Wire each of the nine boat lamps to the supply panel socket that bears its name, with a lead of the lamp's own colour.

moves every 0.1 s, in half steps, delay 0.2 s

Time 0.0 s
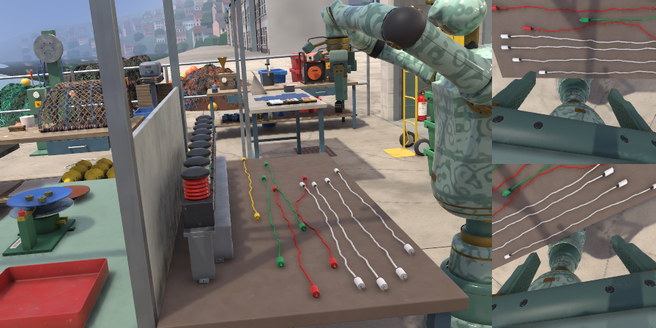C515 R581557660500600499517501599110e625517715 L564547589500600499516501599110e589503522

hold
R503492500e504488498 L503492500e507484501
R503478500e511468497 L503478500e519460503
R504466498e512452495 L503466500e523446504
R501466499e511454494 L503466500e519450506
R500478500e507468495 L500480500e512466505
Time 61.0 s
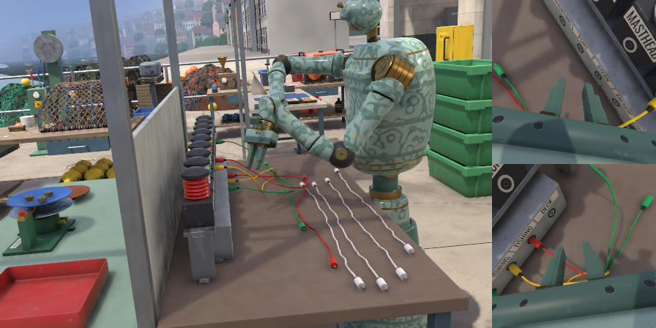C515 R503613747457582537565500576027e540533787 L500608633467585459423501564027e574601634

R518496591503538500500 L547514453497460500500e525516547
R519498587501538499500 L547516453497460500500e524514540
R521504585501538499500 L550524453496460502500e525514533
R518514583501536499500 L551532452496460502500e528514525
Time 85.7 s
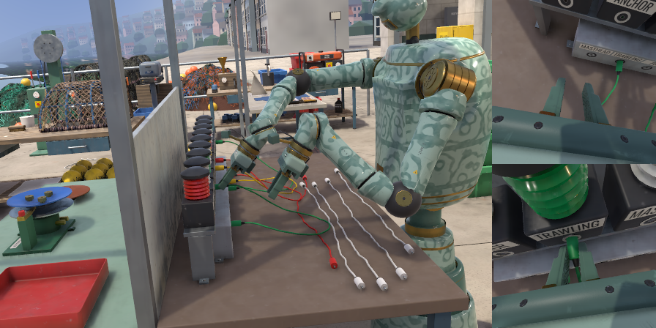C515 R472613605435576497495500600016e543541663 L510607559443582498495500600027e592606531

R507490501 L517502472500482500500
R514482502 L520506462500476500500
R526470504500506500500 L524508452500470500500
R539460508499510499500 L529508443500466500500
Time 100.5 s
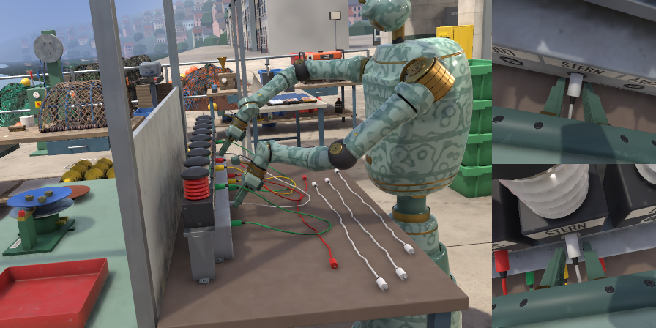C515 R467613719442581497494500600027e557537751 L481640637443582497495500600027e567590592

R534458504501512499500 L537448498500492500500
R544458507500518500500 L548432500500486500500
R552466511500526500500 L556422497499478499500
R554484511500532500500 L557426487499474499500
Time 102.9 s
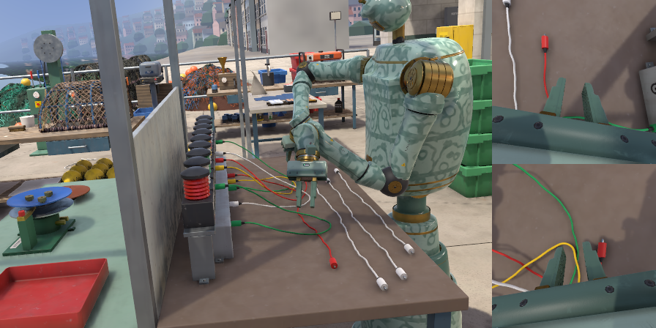C515 R543630732487582556598500522027e564541758 L536621564487582444403501524027e605614592

R530516502500512500500 L542540420499476499500
R516508501500506500500 L538536430500478500500
L532530440500482500500
L523522459500486500500e514504472
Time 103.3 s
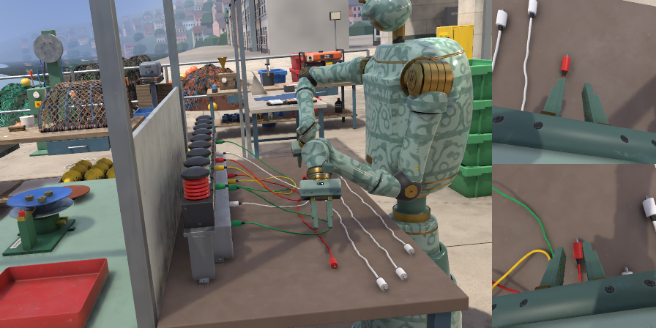C515 R553636734496582557600500506027e565547759 L545630546498582443400501505027e612616584

L515512474499492501500e510502480
L506504487499496501500e505500491
L503500497
hold
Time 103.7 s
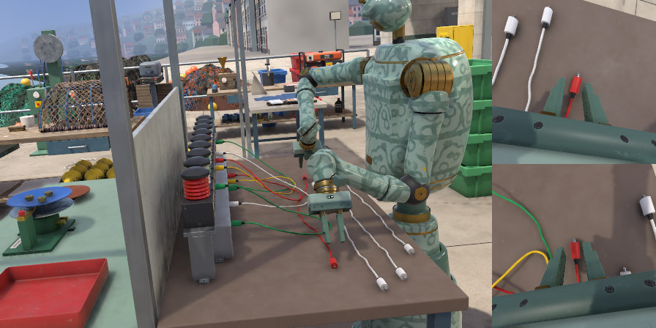C515 R554636734497582557600500505027e565547759 L550635537504582443400501495027e615617579

L500500500
R500500500 L500502500
R500510500500504500500 L497510497500504500500
R499524501500508500500 L493522496500508500500
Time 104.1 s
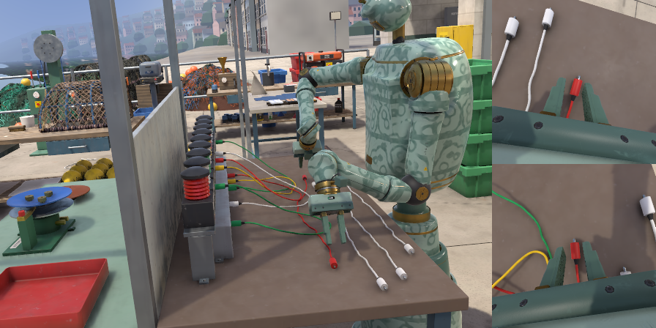C515 R554636734497582557600500505027e565547759 L551636536504582443400500494027e616617579

R497538500500510500500 L490538494501510499500
R497548500500510500500 L490548494501512499500
R497546500500508500500 L493546496500510500500
R499538499 L497538497e515498471
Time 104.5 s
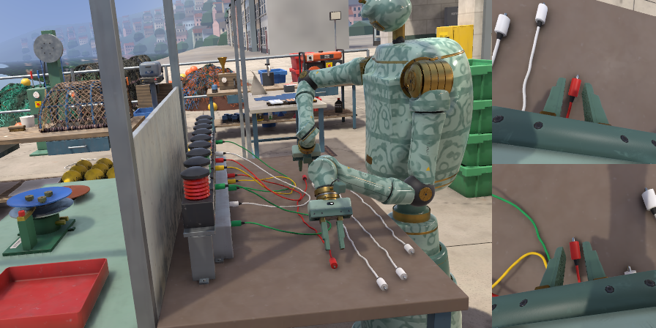C515 R554641734500582558600500500027e564550757 L549641535502582443400501499027e617617575

R500524500 L499524499501502501500
R500512500 L500512500
hold
hold
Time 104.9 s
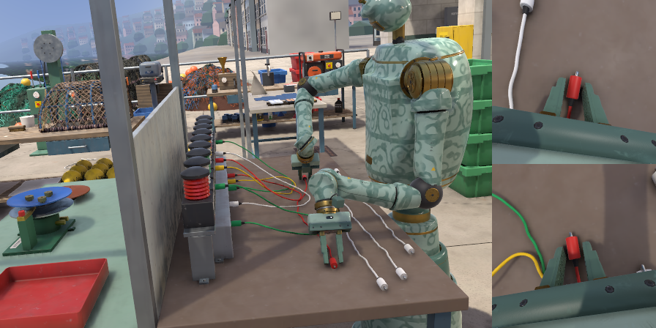C515 R553649734502582558600500497027e563556755 L548649534499582443400501503027e620616569

hold
R500502500500502500473 L501502501500500500473
hold
hold
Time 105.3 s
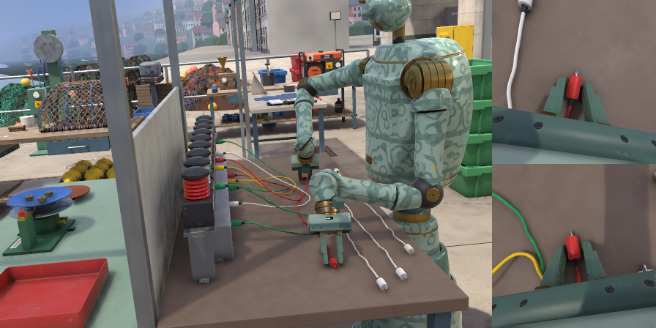C515 R553650734502582558600500497026e563556755 L548649534499582443400501503027e620616569

hold
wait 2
R499490499499494501500 L499494501501504501500
R497478495499488501500 L497482503500510500500
R491462492500482500500 L498466506500518500500
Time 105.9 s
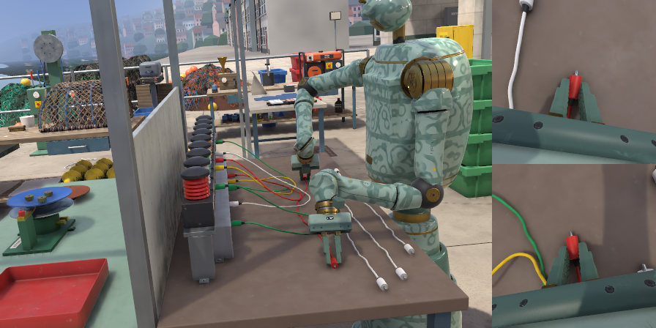C515 R553650734502582558600500497016e563556754 L548649535499582443400501504016e621616569

R484452491501476499500 L498456509500526500500
R471448490500470500500 L496450510500532500500
R463448491501464501500 L495448512500534500500e518494471
R457450491501462501500 L496448510499536501500e518492465
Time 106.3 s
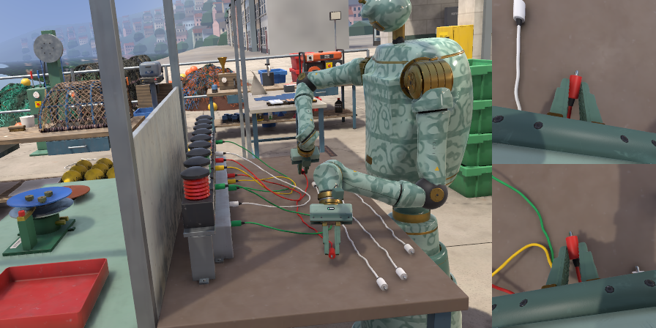C515 R550641732493582557599500512016e563551756 L548642536489582444402501520016e623616568

R454454491500462500500e494452498 L495452509500538500500e516492466
R451458492500462500500e497450497 L495460509500534500500
R453458490501462501500e501452501 L496466507500528500500
R454458491501462501500e507460504 L498474506500520500500
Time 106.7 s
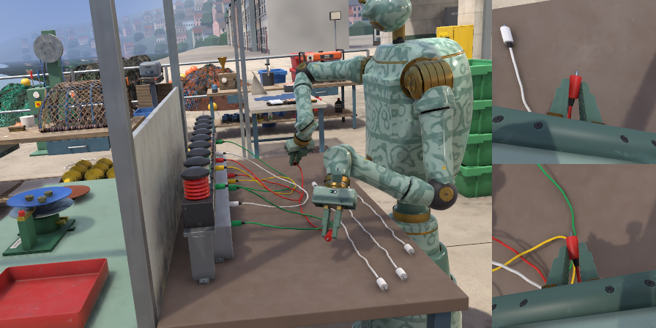C515 R540631730477582552592500540016e562541756 L546631539474582449411500546016e627615561

R454458491501464501500 L500484503500512500500
R458462493500468500500 L500492500500506500500
R464466492500472500500
R476476494500478500500
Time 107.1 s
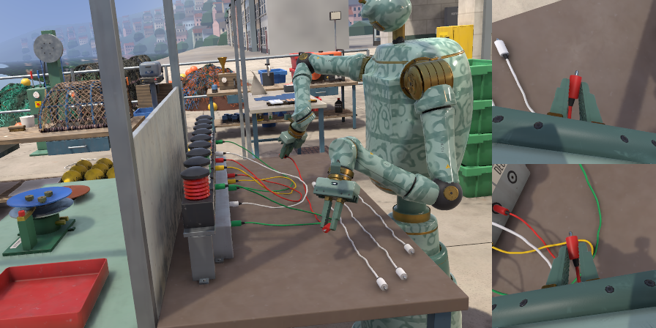C515 R530622728463582544577500564016e563532757 L546626540468582453418500557016e628613557

R484486497501486501500e510498509
R493494499
hold
R500498500500500500500
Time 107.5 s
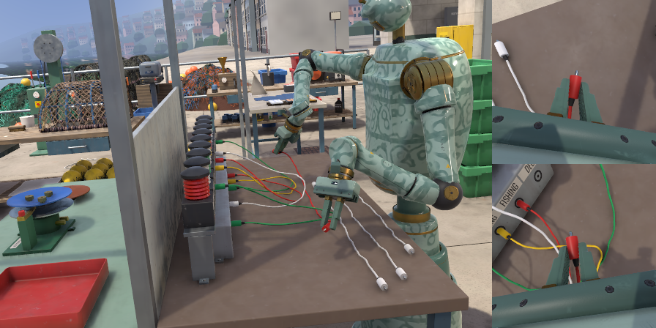C515 R525617727457581539567500574016e567528760 L546626540467582453418500558016e628613557

hold
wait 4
B500502500
B500509500
B500518500
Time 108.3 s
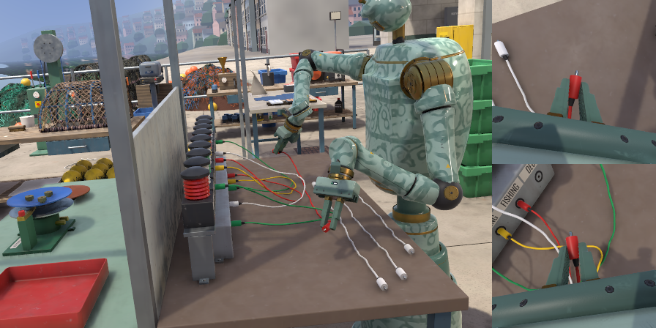C515 R525617727457581539567500574016e567529760 L546626540467582453418500558016e628613557

L501502496 B500526500
B500534500
B500541500
B500546500
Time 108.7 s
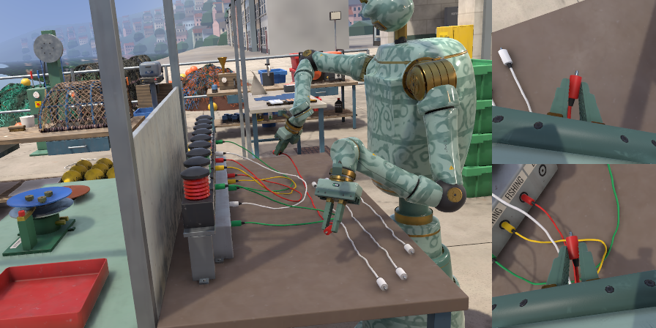C515 R525617720457582539567500574016e567529753 L546626533467582453418501557016e629613550

B500550500
B500554500
B501556499
B501557499
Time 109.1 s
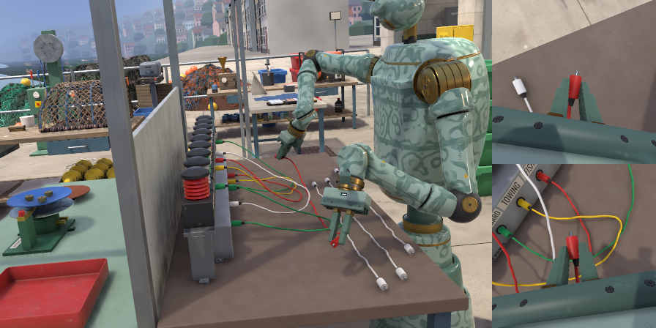C515 R526617700457581539567500574016e568529733 L547626513467582453418501558016e630613530

B500555500
B500553500
B500550500
B500545500
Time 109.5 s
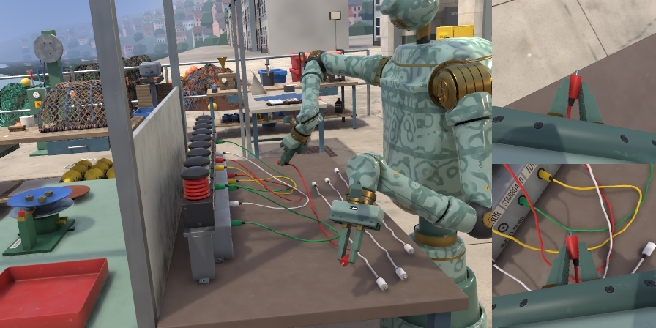C515 R528617676457581539567500574016e569529709 L548626488467582453418501558016e631613506

B500538500
B500531500
B500524500
B500515500
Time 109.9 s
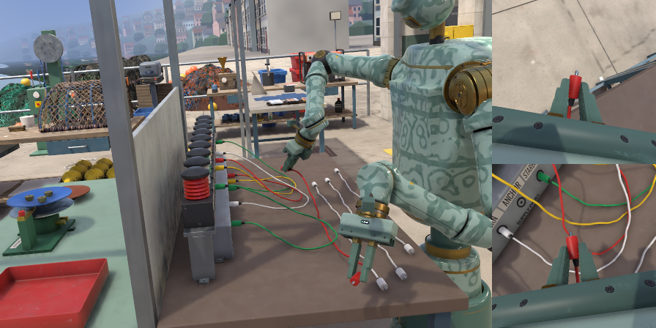C515 R529617656457581539567500574016e571529689 L549626468467582453418500558016e632613486

B500507500
hold
hold
hold
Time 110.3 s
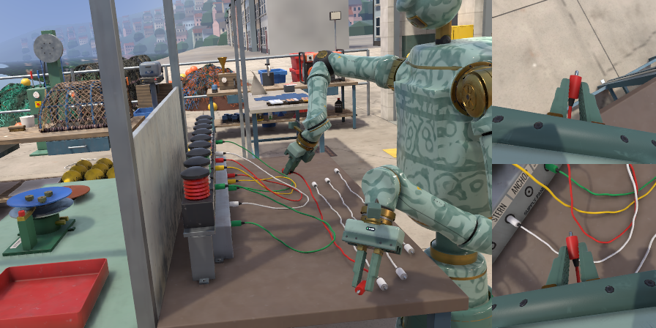C515 R529617648457581539567500574016e571529682 L550626461467582453418500558016e632613478

hold
hold
hold
hold
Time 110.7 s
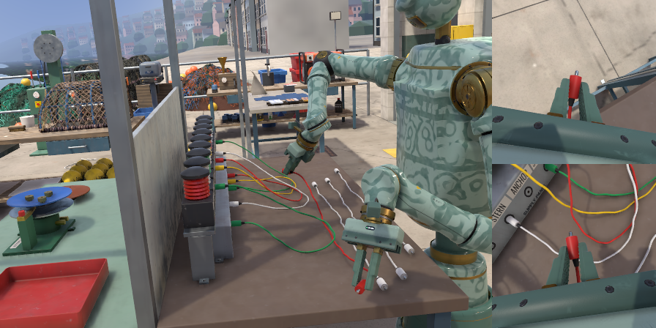C515 R529617649457581539567500574016e571529682 L550626462467582453418500558016e632613478

hold
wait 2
R496498496500496500500 L494494510500504500500
R488496489500490500500 L486488522500508500500
R475492480500484500500 L472480537500512500500
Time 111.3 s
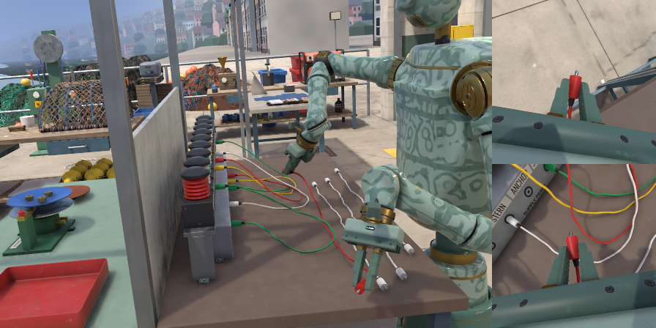C515 R529617649457581539567500574016e571529682 L550626462467582453418500558016e632613478

R466488472500478500500e496502496 L461474553500518500500
R457486464500472500500e499510501 L450468568500524500500
R452486460500466500500e494504495 L445466580500528500500
R451486459500464500500 L443468583501528501500
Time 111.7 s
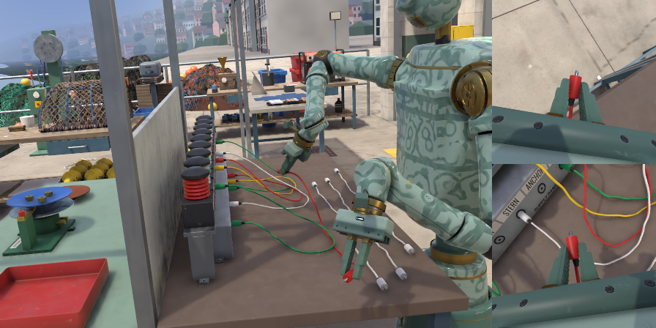C515 R524616645453581534558500581016e570528681 L544622469463582456424501565016e626614483

R451488459500466500500 L440472583501528501500e437494529
R450498463497468500500 L440476586501528501500e439490523
R450512469497468500500e491520495 L439482587500528500500e442486523
R453532477500470500500e491538498 L439486587501528501500e443482519
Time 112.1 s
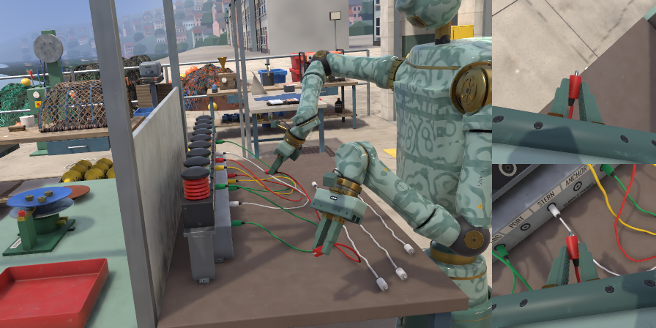C515 R513613636446582522536499593016e568528679 L531616487455582465439501579016e612614490

R452550484500474500500 L439486590501530501500e443480516
R451564489499474501500 L439486590501530501500e443476516
R454570491499476501500 L440486589501528501500e443472516
R461566495500478500500 L441488587501528501500e443468516
